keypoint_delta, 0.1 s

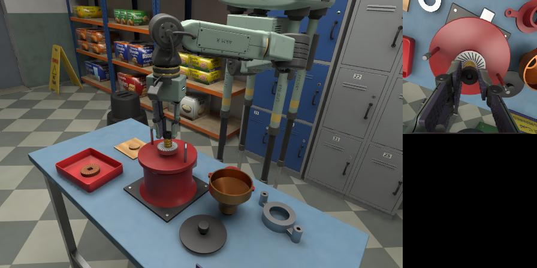R -75 311 598, 0 100 0, 96 0 -26, 24. Camera 512, 2 47 88, 100 -5 0

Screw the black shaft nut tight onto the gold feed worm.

R499500500528500503472500497
